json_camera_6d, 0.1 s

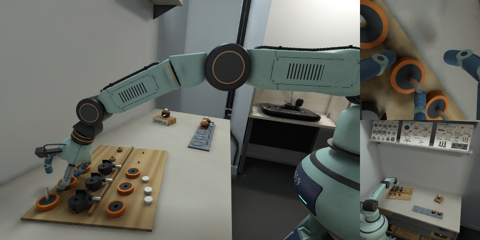R -358 173 541, -54 80 27, -36 -51 78, 69, tips 0 -43 147, 37 21 147, -37 22 147. Base. Camera 391, 9 -95 -29
{"arm": {"position": [-0.358, 0.173, 0.541], "rotation": [-0.762, -0.321, -0.563, -0.364, -0.507, 0.781], "gripper": 0.069, "thumb": [0.000, -0.043, 0.147], "index": [0.037, 0.021, 0.147], "middle": [-0.037, 0.022, 0.147]}, "base": [0.000, 0.000, 0.000]}

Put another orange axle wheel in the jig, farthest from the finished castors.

{"arm": {"position": [-0.358, 0.175, 0.543], "rotation": [-0.760, -0.323, -0.564, -0.363, -0.508, 0.781], "gripper": 0.070, "thumb": [0.000, -0.043, 0.147], "index": [0.037, 0.021, 0.147], "middle": [-0.037, 0.022, 0.147]}, "base": [0.000, 0.000, 0.000]}
